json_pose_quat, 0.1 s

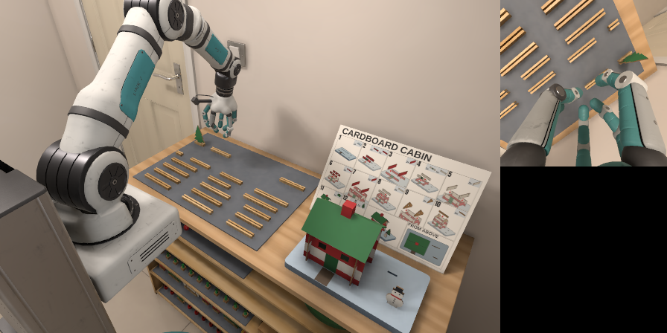R 674 193 975, 0 21 -98, 100 -8 -2, 20, tips 0 -16 147, 41 -13 147, 11 15 146, -11 15 146, -41 -13 147. Base. Camera -161 -499 1577, 67 45 -59, 55 -84 -1
{"arm": {"position": [0.674, 0.193, 0.975], "rotation": [0.077, -0.730, -0.675, -0.073], "gripper": 0.020, "thumb": [0.000, -0.016, 0.147], "index": [0.041, -0.013, 0.147], "middle": [0.011, 0.015, 0.146], "ring": [-0.011, 0.015, 0.146], "little": [-0.041, -0.013, 0.147]}, "base": [0.000, 0.000, 0.000]}

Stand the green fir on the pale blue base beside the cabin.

{"arm": {"position": [0.695, 0.249, 0.962], "rotation": [0.082, -0.729, -0.675, -0.082], "thumb": [0.000, -0.017, 0.147], "index": [0.040, -0.013, 0.147], "little": [-0.040, -0.013, 0.147]}}
